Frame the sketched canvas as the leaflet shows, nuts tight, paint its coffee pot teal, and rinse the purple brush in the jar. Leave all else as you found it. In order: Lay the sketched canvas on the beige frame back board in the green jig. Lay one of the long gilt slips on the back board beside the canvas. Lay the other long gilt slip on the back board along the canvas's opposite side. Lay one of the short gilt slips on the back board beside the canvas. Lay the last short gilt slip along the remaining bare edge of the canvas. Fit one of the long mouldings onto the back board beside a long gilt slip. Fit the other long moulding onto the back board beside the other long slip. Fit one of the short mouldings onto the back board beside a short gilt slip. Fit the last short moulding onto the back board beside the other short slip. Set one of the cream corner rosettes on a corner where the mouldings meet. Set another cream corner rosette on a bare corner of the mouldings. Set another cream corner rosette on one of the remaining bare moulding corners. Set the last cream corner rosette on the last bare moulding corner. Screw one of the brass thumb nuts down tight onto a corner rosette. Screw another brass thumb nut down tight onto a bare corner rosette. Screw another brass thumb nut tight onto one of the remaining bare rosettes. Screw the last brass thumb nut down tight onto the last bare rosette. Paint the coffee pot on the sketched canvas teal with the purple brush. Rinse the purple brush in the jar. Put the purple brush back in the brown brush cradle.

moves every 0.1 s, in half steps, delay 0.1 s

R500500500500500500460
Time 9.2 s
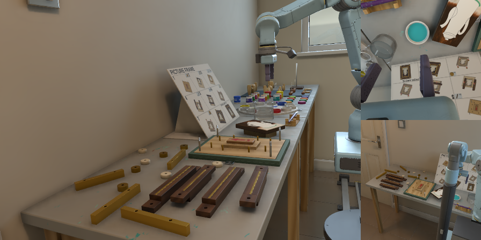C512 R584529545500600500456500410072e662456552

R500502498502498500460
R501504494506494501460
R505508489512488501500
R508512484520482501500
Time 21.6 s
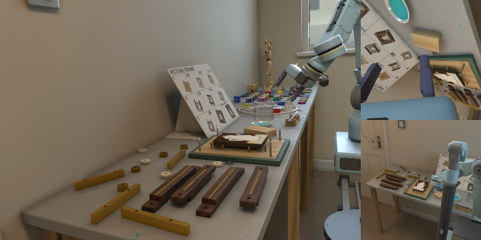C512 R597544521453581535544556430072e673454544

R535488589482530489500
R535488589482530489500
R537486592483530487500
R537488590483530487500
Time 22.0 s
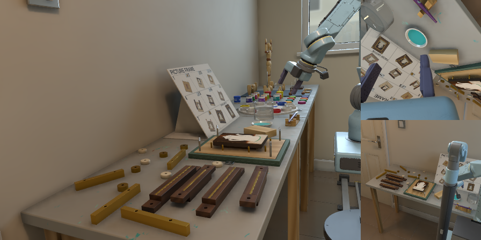C512 R605542541468589532531542415072e686453551

R536488587483530487500
R536488587483530487500
R536486587483532487500
R537486590483532487500
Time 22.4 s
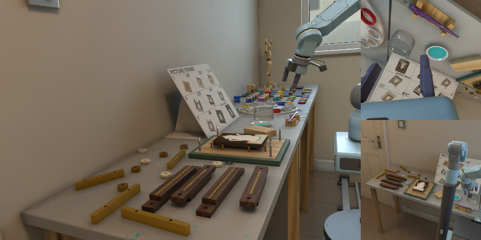C512 R614539561483595525513527405072e695453554

R535486589482530489500
R536488585484530490500
R536488587485530488500
R536488587483530487500
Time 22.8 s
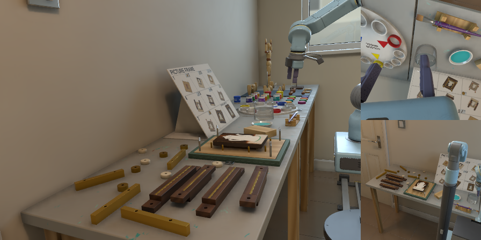C512 R622536580496599513492513401072e697453555

R533488583483528487500
R527490571486524490500
R521492555489518493500
R514494534493512494500
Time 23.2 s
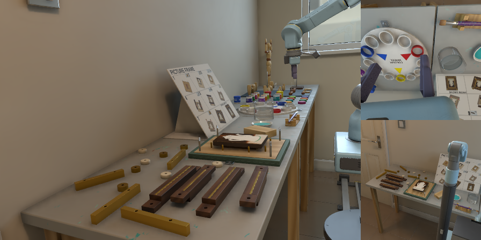C512 R629534598506600500472502404072e691453557

R508496518497508497500
hold
R501500502
hold
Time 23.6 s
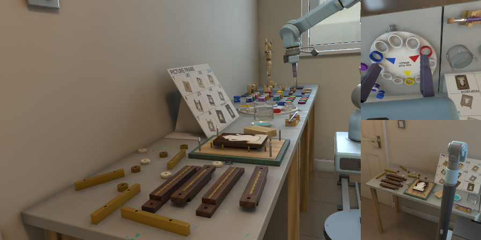C512 R632533603508600496465499406072e688453558

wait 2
B500501500
B500505500
B500512500
B500518500
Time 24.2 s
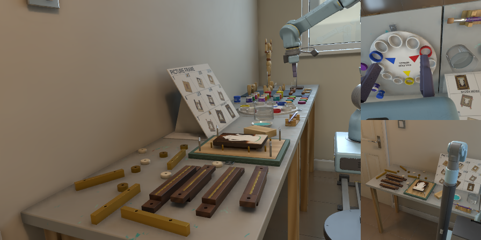C512 R631533602508600496465499406072e687453557

B500524500
B500529500
B500535500
B501541500
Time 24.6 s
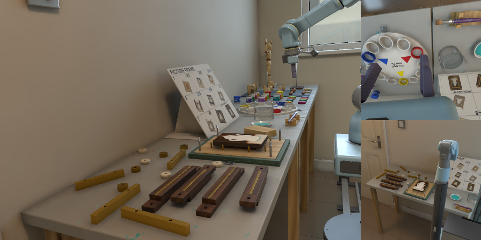C512 R627533593508600496465499406072e683453548

B501545501
B500549501
B500553500
B500557500
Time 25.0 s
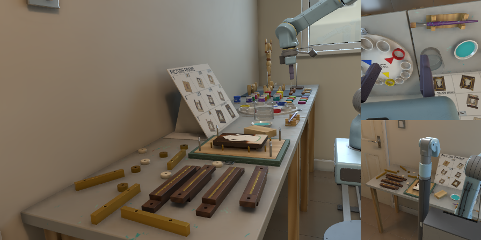C512 R618533576508600496466499406072e674453531

B500560500
B501564500
B501567501
B500567501
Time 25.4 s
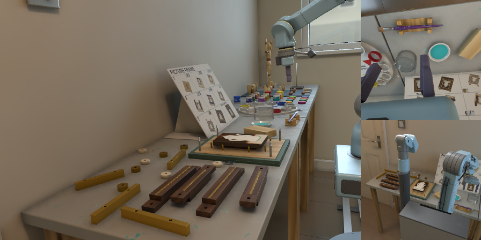C512 R607533552508600496466499406072e663453507

B501569500
B501571500
B500572500
B500571501
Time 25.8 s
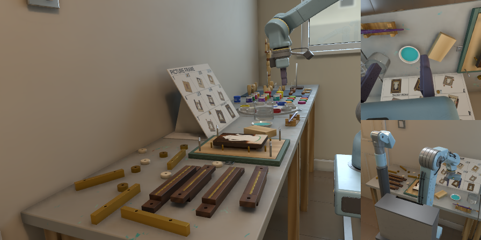C512 R593533524508600496466499406072e649453480

B501569501
B501569500
B501566500
B501565500
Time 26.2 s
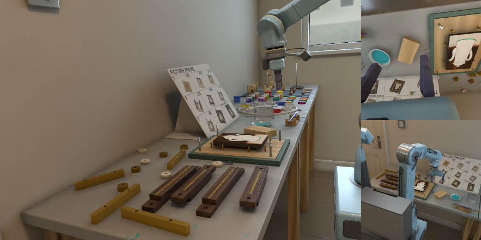C512 R579533496508600496466499406072e636453452

B500562501
B500559500
B501555500
B501553500
